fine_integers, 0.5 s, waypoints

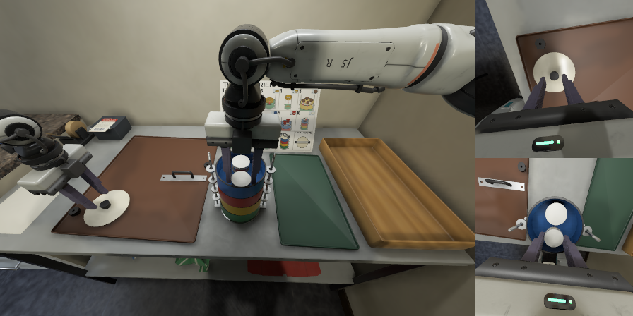R 393 -10 191, 0 0 -100, -6 -100 0, 49. L 408 434 69, 0 -1 -100, 100 -5 0, 42. Base. Head 0 45. Camera 150 0 502, 71 0 -71, 0 -100 0
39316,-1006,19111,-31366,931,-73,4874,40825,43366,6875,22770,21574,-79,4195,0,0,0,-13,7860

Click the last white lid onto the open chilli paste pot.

39324,-1091,18703,-31377,942,26,4066,40921,43369,6776,22778,21580,-100,4195,0,3,5,33,7792
